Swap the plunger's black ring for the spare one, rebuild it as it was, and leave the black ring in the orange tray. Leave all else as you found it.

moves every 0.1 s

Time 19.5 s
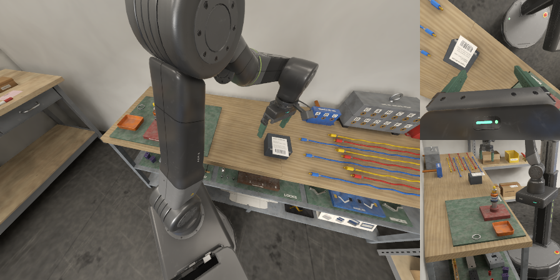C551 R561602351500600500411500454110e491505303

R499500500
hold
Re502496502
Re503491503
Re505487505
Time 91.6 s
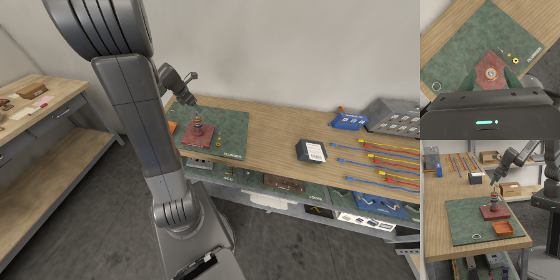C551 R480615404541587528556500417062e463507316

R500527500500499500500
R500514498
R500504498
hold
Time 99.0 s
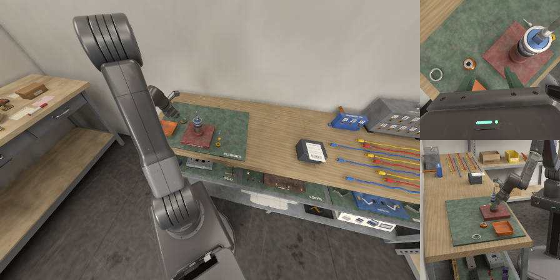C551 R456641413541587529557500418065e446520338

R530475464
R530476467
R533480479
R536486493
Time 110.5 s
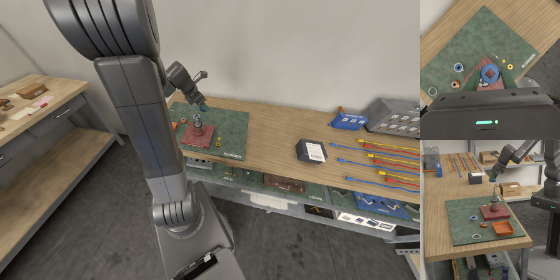C551 R493612401541587528557500418047e467505312

R532538491
R529541492
R529541492
R529541492
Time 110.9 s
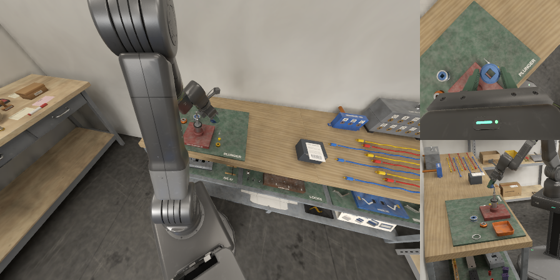C551 R507630398541587528557500418047e472509324

R529541492
R529541492
R528541492
R528541491
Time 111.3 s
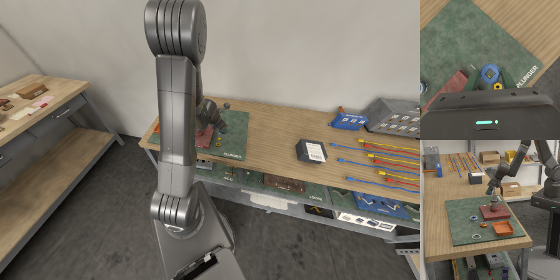C551 R520649395541587528557500418047e485517338

R526540492
R517536494
R508530497
R502520499
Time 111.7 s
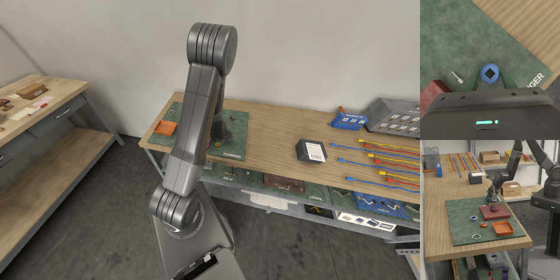C551 R528665392541587528557500418047e500528348

R500511499
hold
R499501499
hold
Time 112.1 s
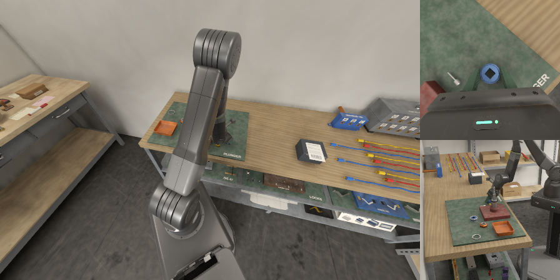C551 R528668393541586529557500418047e503530349

hold
R500499499500500500500
hold
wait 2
R499499500500500500515
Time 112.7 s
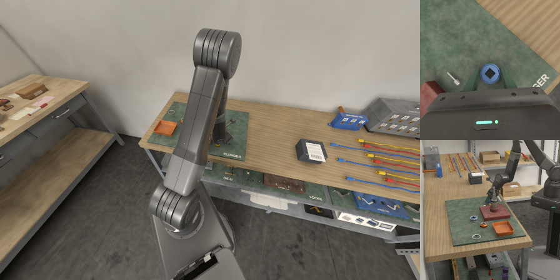C551 R528668392541587529557500418047e503530349

hold
hold
hold
hold
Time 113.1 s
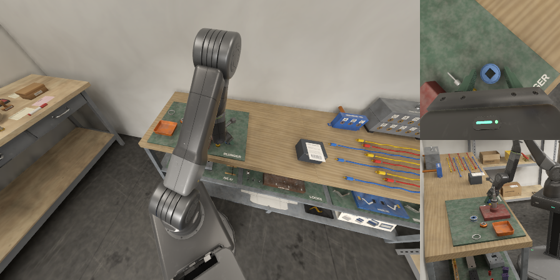C551 R528668393541587529557500418062e503530349

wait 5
R499500499
hold
hold
R499499499
R499499499500500500503
R499491499
R499480499
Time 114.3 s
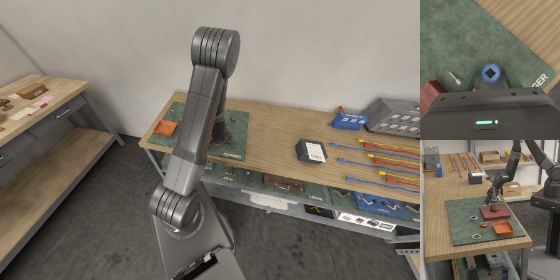C551 R528667392541587528557500418062e502529348

R498466499
R496456500
R487454502
R475457505
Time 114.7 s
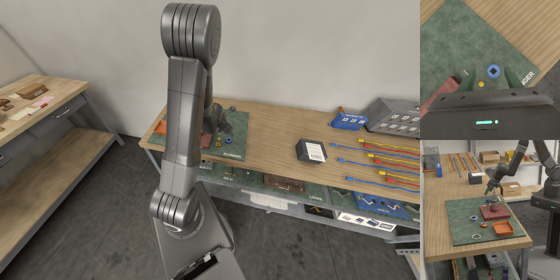C551 R524647394541587529557501418065e489518337

R465461508
R460464508
R460465508
R460465508
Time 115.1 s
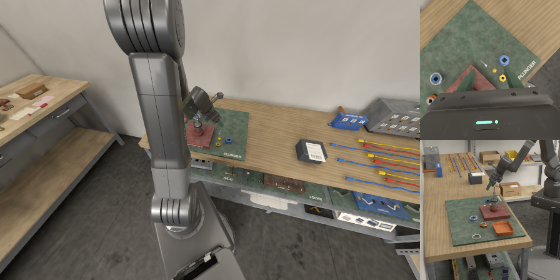C551 R507631398541587529557500418065e474510326

R459465508
R459465509
R460466509
R461467509
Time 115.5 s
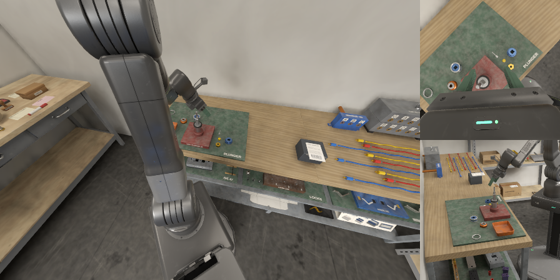C551 R489616402541587529557500418065e466507316

R467479508
R476498505
R487520503
R495540501
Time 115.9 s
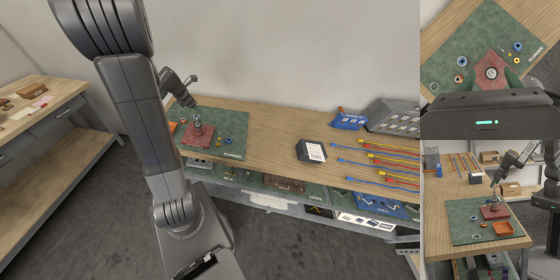C551 R480616404541587528557500418065e462507317

R500546500
R500538499
R500523499
R500509499
